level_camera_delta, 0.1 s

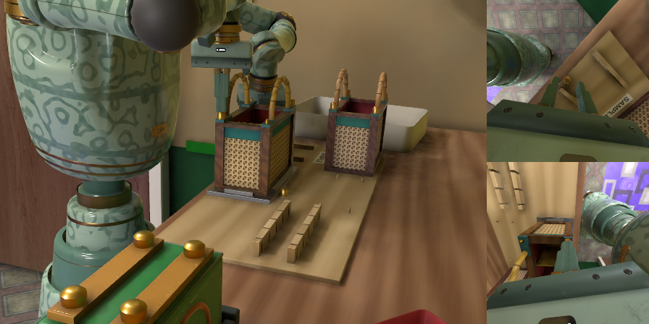R -35 218 1029, 0 100 -1, -100 1 8, 0. L 48 343 1312, -3 98 21, 98 -1 18, 34. Base. Camera 406, 1 31 95, 100 -3 0

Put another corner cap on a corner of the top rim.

R501517500500500501500 L501500499500500500500 B500500500
